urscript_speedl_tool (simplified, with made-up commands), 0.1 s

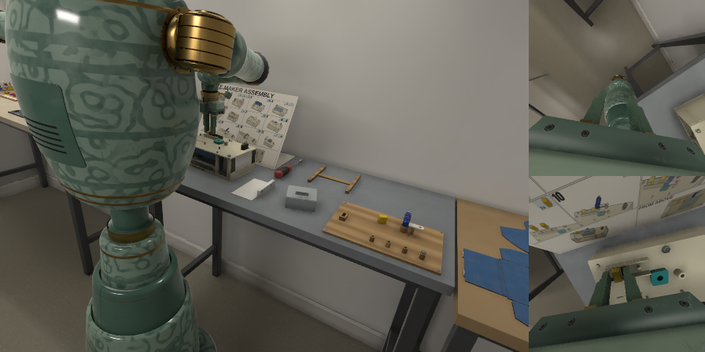R -190 356 1173, 0 100 0, 82 0 -57, 23. L -547 309 1149, 0 100 0, 99 0 12, 38. Base. Camera 1332, 3 42 91, 100 -7 0

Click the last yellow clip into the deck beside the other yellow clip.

right: speedl(in_tool([0.000, 0.000, 0.000, 0.00, 0.00, 0.00]), a=5)
right: rq_move(190)
left: speedl(in_tool([0.000, 0.000, 0.000, 0.00, 0.00, 0.00]), a=5)
left: rq_move(167)
set_base([0.000, 0.000, 0.00])
